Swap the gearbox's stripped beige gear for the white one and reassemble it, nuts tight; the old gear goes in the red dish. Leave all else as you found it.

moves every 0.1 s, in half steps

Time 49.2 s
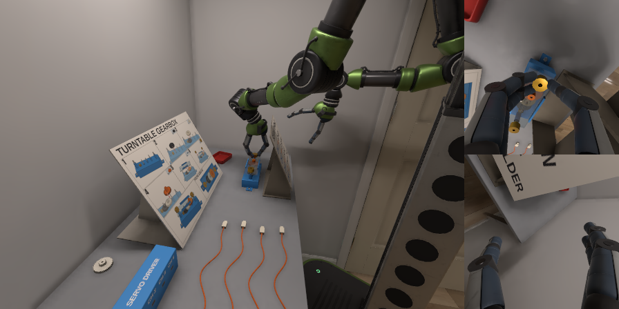C523 R578567480437571531437429532126t500425646i512574647m488574647e679502430 L526591463500600499599500517015t500516645i512485646m488484646e553507390

L500498500502362500500
L500498500502362500500
L498498498502362500500
L498498498502370502500i500508497
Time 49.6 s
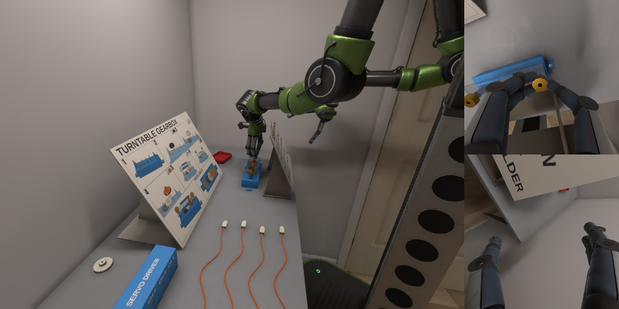C523 R578567480437571531437429532126t500425646i512574647m488574647e679502430 L526591463501600498547501588014t500516645i512485646m488485646e561510378

L498498498502378502500
L500498498502398502500
L500498498504434503500
L500498498502468502500
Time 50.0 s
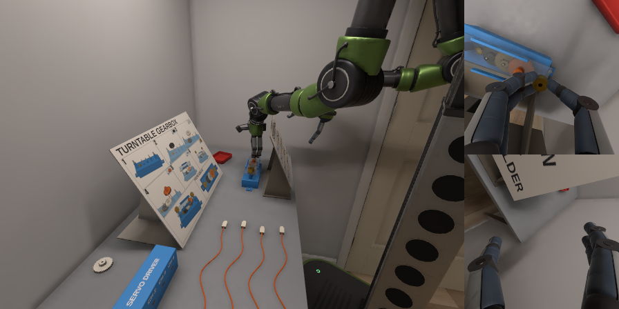C523 R578567480437571531437429532126t500425646i512574647m488574647e679502430 L526591463501600500486501599014t500516645i512485646m488485646e566511372

hold
Li500507497
Lt500493497i500505498m500506498
Lt500495498i500503499m500504499
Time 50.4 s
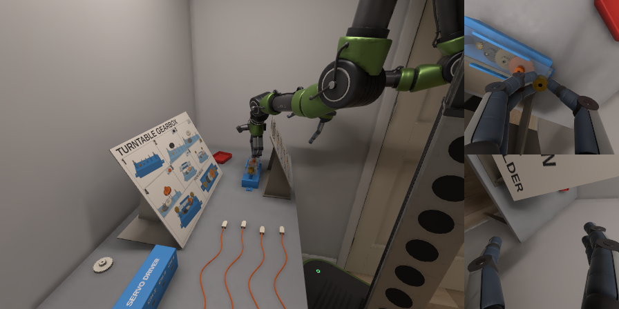C523 R578567480437571531437429532126t500425646i512574647m488574647e679502430 L526591463501600500482500598014t500516645i512485646m488485646e566511372

L500498498500504500500t500499500i500501500m500501500
L502498498500516500500t500501500i500499500m500499500
L502498498500548500500t500502500i500498500m500498500
L502500498500582500500t500503500i500497500m500497500
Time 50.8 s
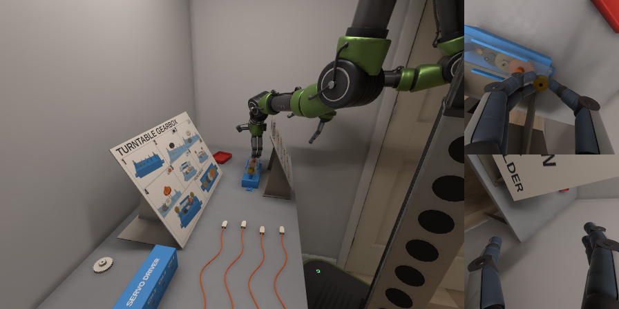C523 R578567480437571531437429532126t500425646i512574647m488574647e679502430 L526591463500600499497501600018t500519645i512483646m488483646e565511372

L502500498500610500500t500504500i500496500m500495500
L502500498502624500500
L502498498502632498500t500503500
L502498498502636498500t500501500i500498500
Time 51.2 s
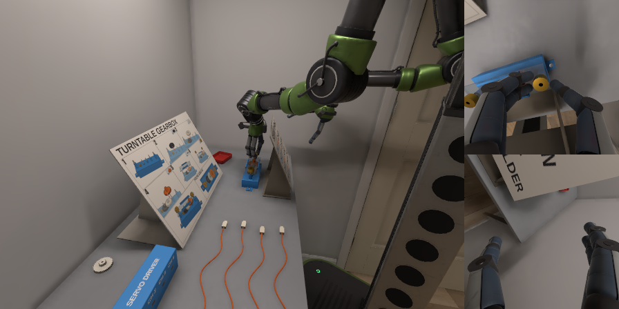C523 R578567480437571531437429532126t500425646i512574647m488574647e679502430 L526591463499600499556501583026t500522645i512480646m488479647e561510379

L502496498500636498500t500501500i500498500m500499500
L502498498500636500500
L501498496498636500500t500501500
L501498496498636500500
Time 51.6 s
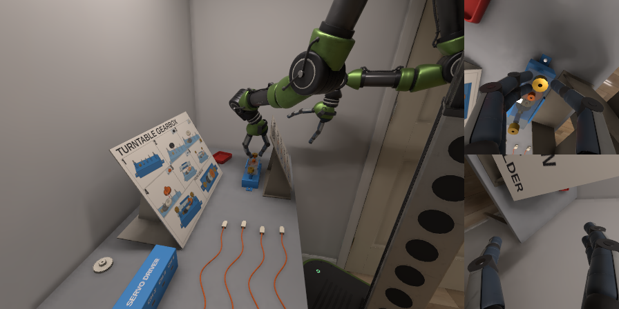C523 R578567480437571531436429532126t500425646i512574647m488574647e679502430 L526591463499600501600501508028t500523645i512478646m488478647e553507390

L501498494498636500500
L501498494498632500500
L501498494496600499500
L501498496496556501500
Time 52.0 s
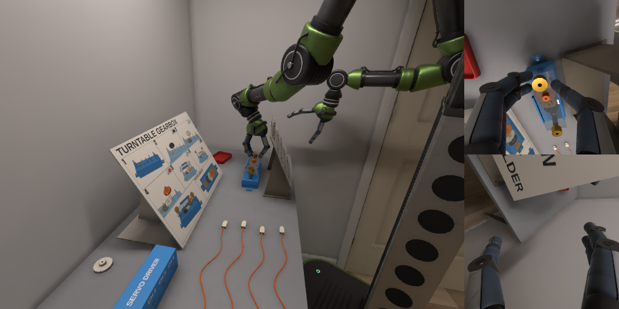C523 R578567480437571531437429532126t500425646i512574647m488574647e679502430 L526591462500600501584500445028t500524645i512478646m488478647e550502401

L500498498498520502500
hold
hold
hold
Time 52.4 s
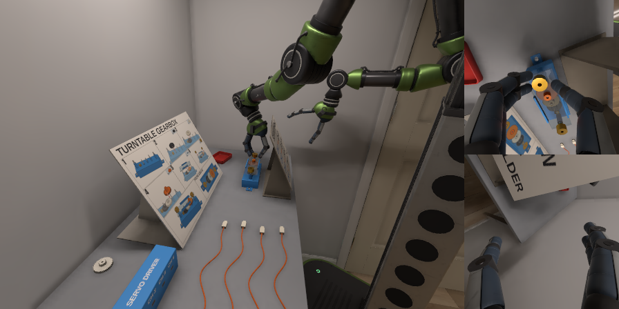C523 R578567480437571531437429532126t500425646i512574647m488574647e679502430 L526591462500600500579500438028t500524645i512478646m488478647e549501403

hold
Lt500494500i500505500m500505500
Lt500491500
Lt500496500m500505500
Lt500496500i500505500m500505500
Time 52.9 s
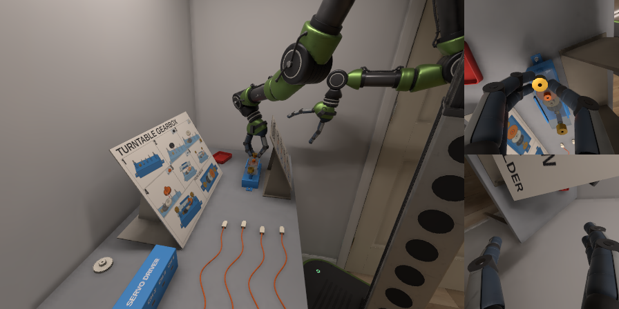C523 R578567480437571531437429532126t500425646i512574647m488574647e679502430 L526591462500600500579500438018t500518645i512482647m488482647e549501403

Lt500501500i500505500m500502500
Lt500499500i500501500
Lt500494498i500503498m500505498
Lt500490496i500505497m500507497
L500498498500484500500
L500498500500442500500i500507498m500507498
L500498500500400500500
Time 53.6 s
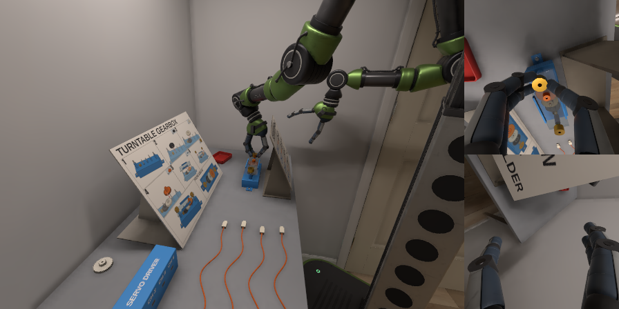C523 R578567480437571531437429532126t500425646i512574647m488574647e679502430 L526591462500600500584500446015t500516645i512484646m488484646e549502402

L500498500500374500500t500491497m500508497
L500498500502366500500t500490496i500507498m500508497
L500498500502364500500t500489496i500508498m500509497
L500498500502362500500t500488495i500508497
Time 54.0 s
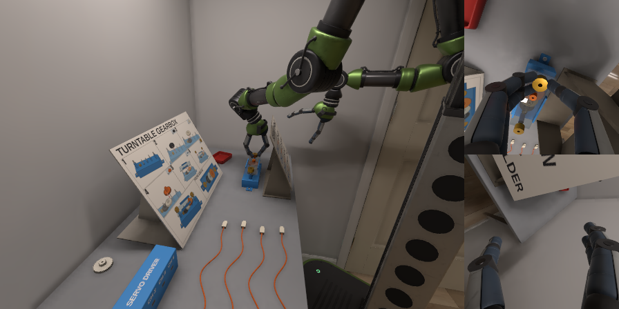C523 R578567480437571531437429532126t500425646i512574647m488574647e679502430 L526591463499600499598501519014t500516645i512485646m488484646e553506391

L500498500502362500500
L500498500502362500500
L500498500502364500500t500488496
L498498498502366500500
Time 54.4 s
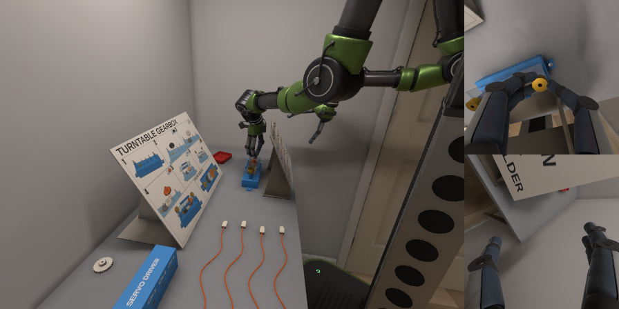C523 R578567480437571531437429532126t500425646i512574647m488574647e679502430 L526591463500600498554501584014t500516644i512485646m488484646e560510379

L498498498502374500500
L498498498502386502500
L500498498504418503500
hold
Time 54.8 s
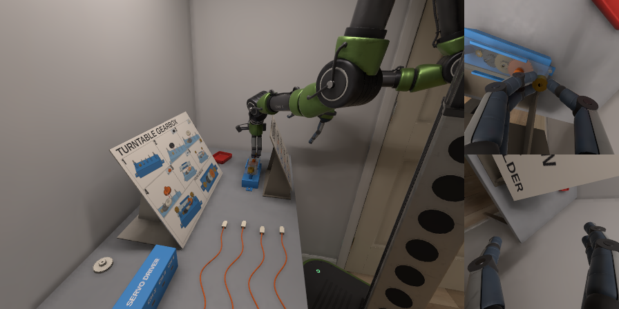C523 R578567480437571531437429532126t500425646i512574647m488574647e679502430 L526591463501600499489501599014t500516645i512485646m488485646e565511373

L500498498502484502500
hold
Lt500490496i500507498m500508497
hold
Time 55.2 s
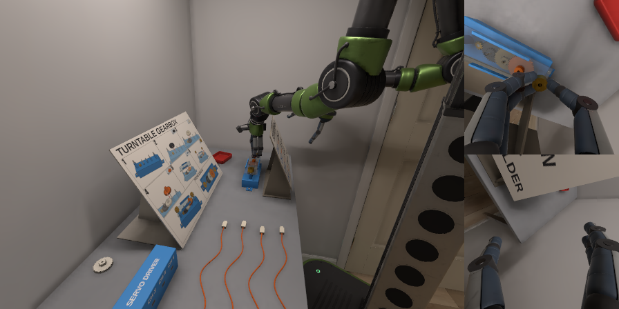C523 R578567480437571531437429532126t500425646i512574647m488574647e679502430 L526591463501600500482500598014t500515645i512484646m488484646e566511372

Lt500492497i500506498m500507498
L500498498500502500500t500497499i500503499m500503499
L500498498500508500500t500501500i500499500m500499500
L503498496500536500500t500502500i500498500m500498500
L502498498500570500500t500503500i500497500m500497500
